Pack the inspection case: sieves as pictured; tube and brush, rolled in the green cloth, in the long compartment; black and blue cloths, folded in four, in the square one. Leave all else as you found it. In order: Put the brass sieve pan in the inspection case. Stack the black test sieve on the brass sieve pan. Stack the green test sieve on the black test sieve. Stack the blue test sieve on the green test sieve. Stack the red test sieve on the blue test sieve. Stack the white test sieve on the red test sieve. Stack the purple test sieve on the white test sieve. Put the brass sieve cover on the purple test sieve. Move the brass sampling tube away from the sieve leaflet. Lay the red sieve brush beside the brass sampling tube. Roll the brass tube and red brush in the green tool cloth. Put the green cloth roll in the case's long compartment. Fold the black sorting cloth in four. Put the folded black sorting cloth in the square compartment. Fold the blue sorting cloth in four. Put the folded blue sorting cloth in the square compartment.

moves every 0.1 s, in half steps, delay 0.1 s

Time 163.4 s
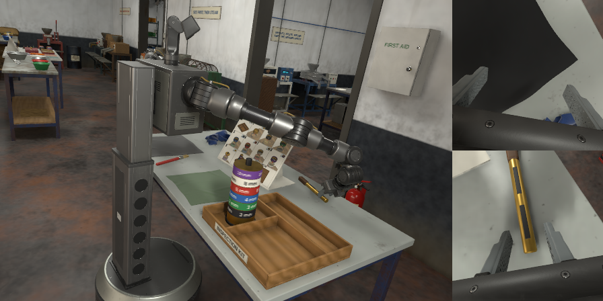C520 R634658572488577563595491529047e581581541 L443639724500600499539500592110e395549755

R483484536478500499500e495480459
R485492536472500496500
R487494537470500496500
R487498537470502498500
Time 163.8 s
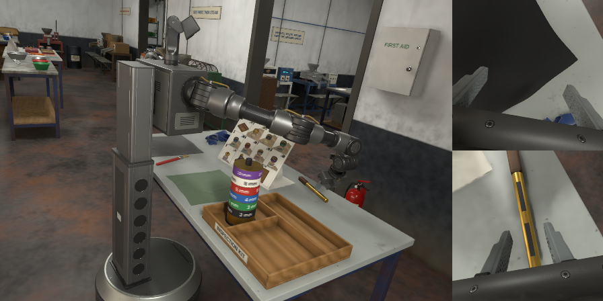C520 R632656579489585552595494530047e581578535 L443639724500600499539500592110e395549755

R487498539470502498500
R487498535474502497500
R490498529478500497500e509482523
R493498519484500498500
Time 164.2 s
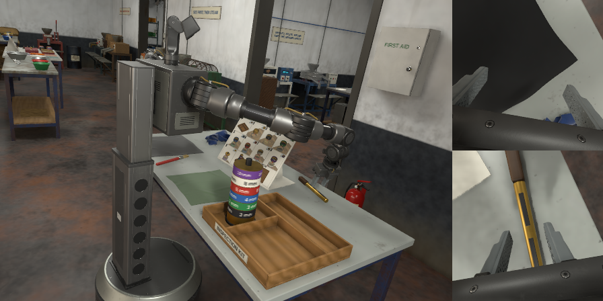C520 R629655586491594534596498529047e582575538 L443639724500600499539501592110e395549755

R496498516488500498500
R497500510
hold
hold
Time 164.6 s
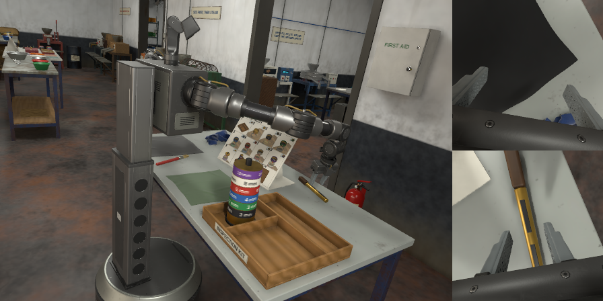C520 R629655588492596528596499530047e582574540 L443639724500600499539501592110e395549755

hold
R497510510496500499500
R493522521492500499500
R490536531490498497500
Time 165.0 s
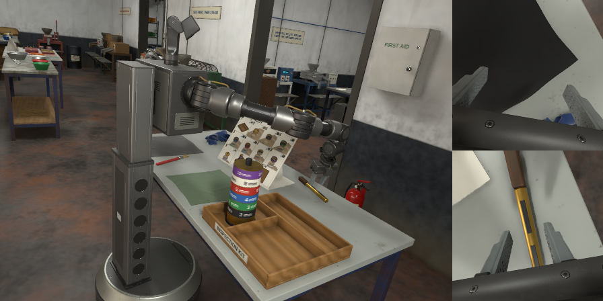C520 R628657590492596526596500530047e583575542 L443639724500600500539500592110e395549755

R490542531490498497500
R491542523
R496534514
R499522504
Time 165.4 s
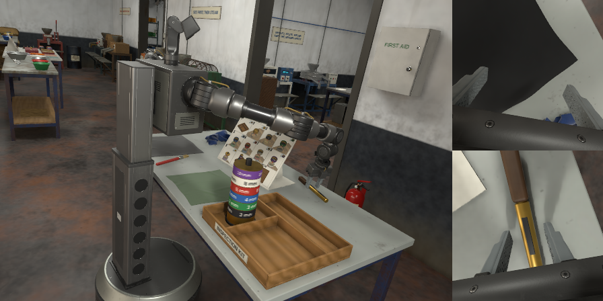C520 R627664595493597522595500530047e583578547 L443639724500600499539501592110e395549755

hold
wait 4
R500498500500500500460
R500498500500500500460
R500500500500500500460
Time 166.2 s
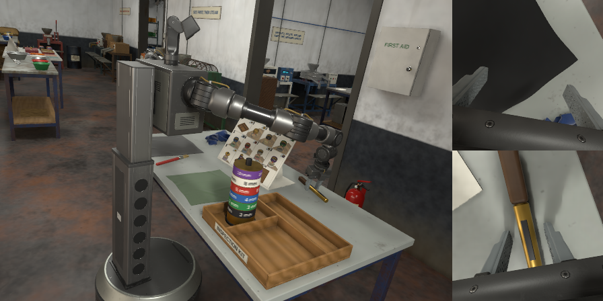C520 R627666595493597522595500530047e583579548 L443639724500600499539500592110e395549755

hold
R498500500500500500467
hold
hold
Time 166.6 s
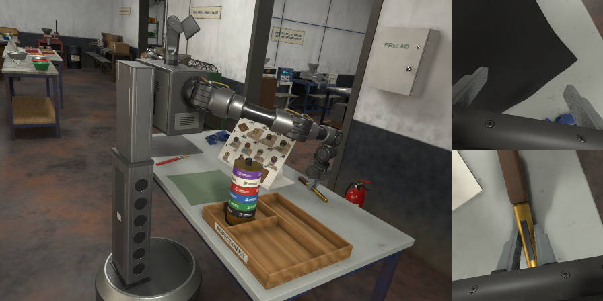C520 R627666595493597522595500530020e583580548 L443639724500600499539500592110e395549755

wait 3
R500496500 L500496500
R500488500e502486502 L500488500e500490500
R500474500e500470502 L500474500e500474500
R500458500e500456502 L498460500e500460500
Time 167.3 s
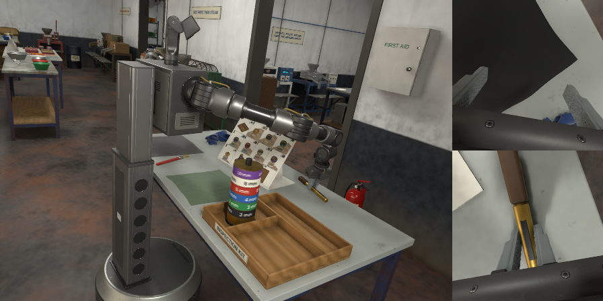C520 R627665595493597522595500530019e583577548 L443638724500600499539501592110e395547755

R500446500e500448500 L498448500e500450500
R500438500e500444498 L498438500e498444500
R500436500e501442496 L500436500e498442498
R498444498e500448498 L500444500e500448500
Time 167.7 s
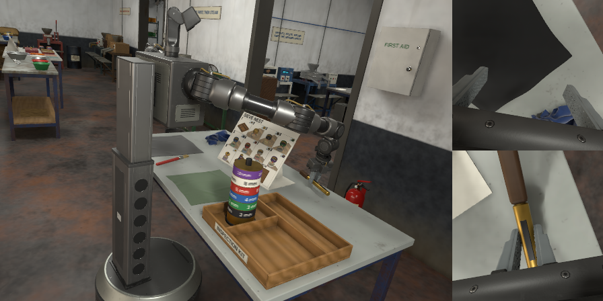C520 R627655595494597522595499530019e583569548 L442629724500600499539500592110e395539755

R498446500e500448500 L500448498e500450500
R498452500e500450502 L500454500e502452500
R500450502e500450502 L500452500e500450500
R500450500e500450502 L498450500e500450500
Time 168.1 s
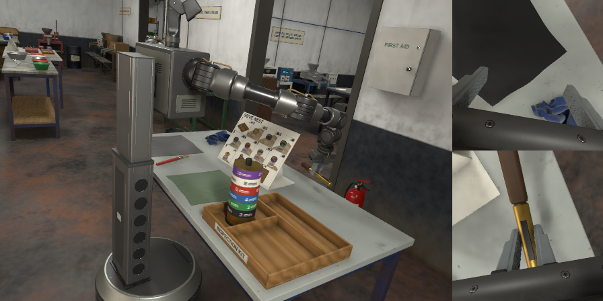C520 R627645595493597522595500530019e583559547 L443618724500600499539500592110e395529755

R500446500e500448500 L498448500e500448500
R498448500e500448500 L498448500e500448500
R500450500e500450500 L500450500e502450500
R500456500e500454502 L500456500e502454500
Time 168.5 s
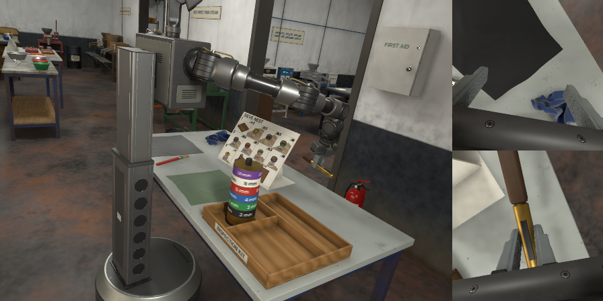C520 R627635595493597522595500530019e583549547 L442608724500600500539500592110e395519755

R500468500e499462504 L500470500e504462501
R498484500 L500486500
hold
hold
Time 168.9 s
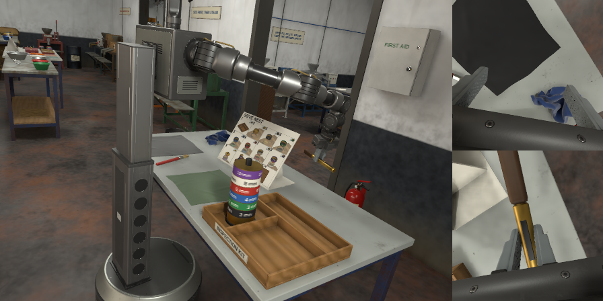C520 R626629595493597522595500530019e583542548 L443602724500600499539500592110e395512755

R502496500
hold
hold
R507500481500504500500 L500502498500504500500
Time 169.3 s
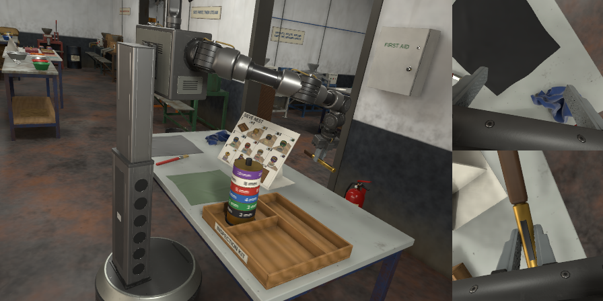C520 R627629595493597522595500530019e583542548 L443602724500600499539500592110e395512755

R513502459498508500500 L504506499500510500496
R523504432498514500500 L508510497500518500500
R525504417500516500500 L511514495500522500493
R514506407500518500500 L511518493500526500500
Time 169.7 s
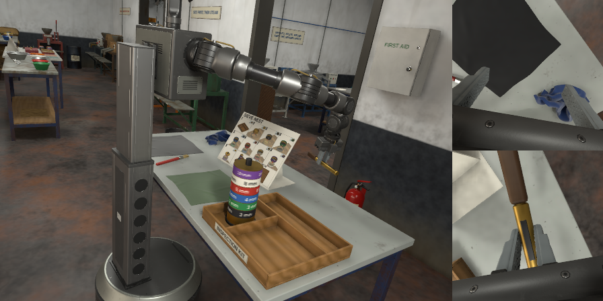C520 R630629584495597522597500523019e582542543 L444604724500600499548501588102e398513755

R492506410500516500500 L511518495500528500497
R458506422 L511518495500528500500
R430504432 L511518495500528498497
R409506438 L511520495500528498500
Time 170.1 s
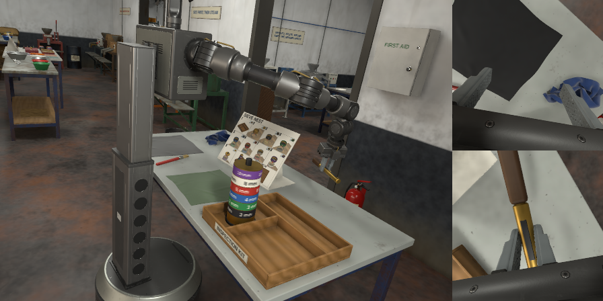C520 R624631568497598522599499516019e577542524 L446607723500600499563501577096e402515756

R401506441 L511518495500528500496
R397504442 L511518495500528500500
R398504444 L513518496500526500497
R398506450 L513520496500528500500
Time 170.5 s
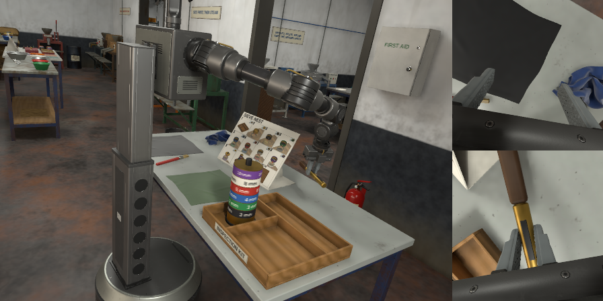C520 R607632558497598522599499516019e569540508 L448611722500600499575501566089e405517757

R400506461 L513520496500528500497
R404506477 L510520497500528498500e522508499
R408504492 L512518498500526498496
R414504513500494502500 L512518498500528500500
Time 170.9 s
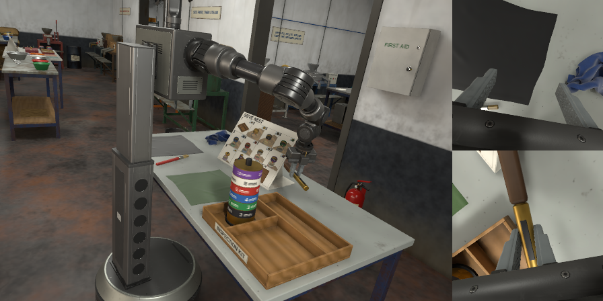C520 R586633551497598522599499516019e558534493 L451615721500600500587500548082e410519757

R419504530500488502500 L511520495500528500497
R423504552500484502500 L513520496500528500500
R424502569502484500500 L513518496500526500497
R429502581502484500500e532528545 L513518496500528500500
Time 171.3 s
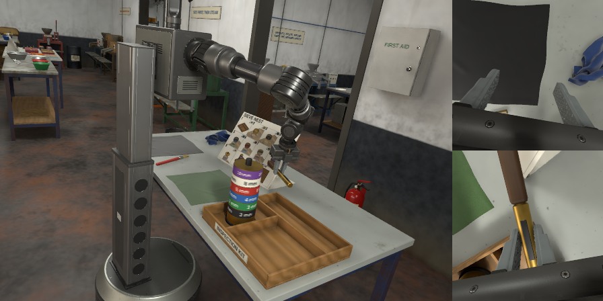C520 R573634558495598521597500523019e558534493 L453618720500600500594500533076e413521757

R430502590500484500500 L513520496500528498497
R431500594500482502500 L513520496500528498500
R429502596500482502500 L512520498500528500496
R431502596500484500500 L510518497500528500500
